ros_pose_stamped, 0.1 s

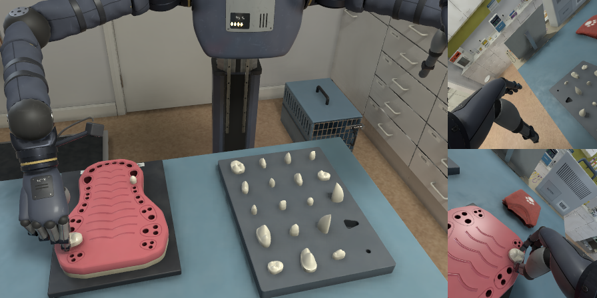R 626 -395 76, 0 0 -100, 98 22 -1, 14, tips 15 26 124, 15 65 126, 7 45 64, -10 43 57, -22 42 52. L 546 274 325, 0 0 -100, -100 0 0, 96, tips 15 12 123, 21 -106 124, 4 -106 125, -13 -107 122, -28 -104 102. Base. Camera 1133 -159 682, -77 8 -63, 8 100 2
right_pose: {position: {x: 0.6259, y: -0.3953, z: 0.0761}, orientation: {x: -0.626, y: -0.780, z: 0.002, w: 0.001}}
right_gripper: {position: 0.0145}
right_thumb: {thumb_x: 0.0148, thumb_y: 0.0255, thumb_z: 0.1241}
right_index: {index_x: 0.0149, index_y: 0.0651, index_z: 0.1256}
right_middle: {middle_x: 0.0068, middle_y: 0.0449, middle_z: 0.0640}
right_ring: {ring_x: -0.0102, ring_y: 0.0426, ring_z: 0.0572}
right_little: {little_x: -0.0217, little_y: 0.0416, little_z: 0.0520}
left_pose: {position: {x: 0.5456, y: 0.2735, z: 0.3246}, orientation: {x: 0.707, y: -0.707, z: 0.000, w: 0.000}}
left_gripper: {position: 0.0960}
left_thumb: {thumb_x: 0.0151, thumb_y: 0.0120, thumb_z: 0.1231}
left_index: {index_x: 0.0211, index_y: -0.1056, index_z: 0.1242}
left_middle: {middle_x: 0.0040, middle_y: -0.1062, middle_z: 0.1253}
left_ring: {ring_x: -0.0125, ring_y: -0.1069, ring_z: 0.1215}
left_little: {little_x: -0.0281, little_y: -0.1044, little_z: 0.1022}
base: {forward: 0.0000, left: 0.0000, turn_left: 0.000}

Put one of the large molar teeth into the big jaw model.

right_pose: {position: {x: 0.6259, y: -0.3952, z: 0.0720}, orientation: {x: -0.626, y: -0.780, z: 0.002, w: 0.001}}
right_gripper: {position: 0.0004}
right_thumb: {thumb_x: 0.0151, thumb_y: 0.0337, thumb_z: 0.1226}
right_index: {index_x: 0.0158, index_y: 0.0573, index_z: 0.1237}
right_middle: {middle_x: 0.0068, middle_y: 0.0449, middle_z: 0.0639}
right_ring: {ring_x: -0.0103, ring_y: 0.0428, ring_z: 0.0569}
right_little: {little_x: -0.0213, little_y: 0.0411, little_z: 0.0523}
left_pose: {position: {x: 0.5459, y: 0.2737, z: 0.3244}, orientation: {x: 0.707, y: -0.707, z: 0.000, w: 0.000}}
base: {forward: 0.0001, left: 0.0000, turn_left: 0.000}
